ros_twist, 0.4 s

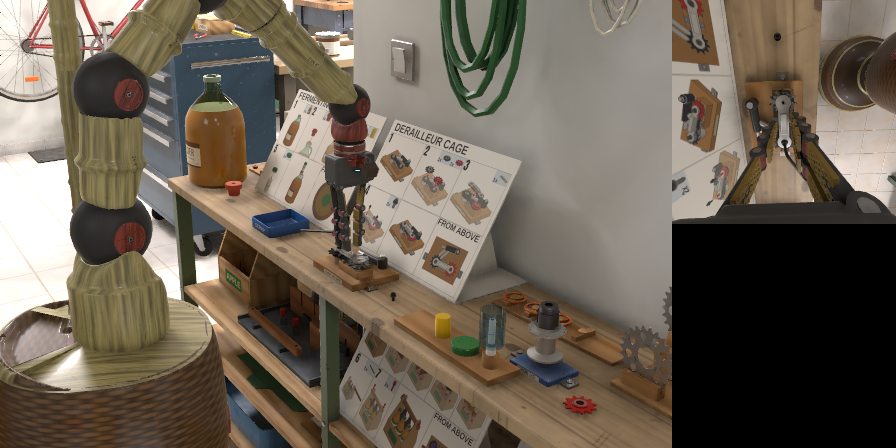R 480 269 86, 0 -1 -100, -93 -36 0, 22. Base. Camera 155 -1301 708, 17 92 -35, 98 -19 -1

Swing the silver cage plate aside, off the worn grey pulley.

twist: {linear: {x: -0.001, y: 0.005, z: -0.034}, angular: {x: 0.00, y: 0.00, z: -0.02}}
gripper: {position: 0.022}
cmd_vel: {linear: {x: 0.000, y: 0.000}, angular: {z: 0.000}}
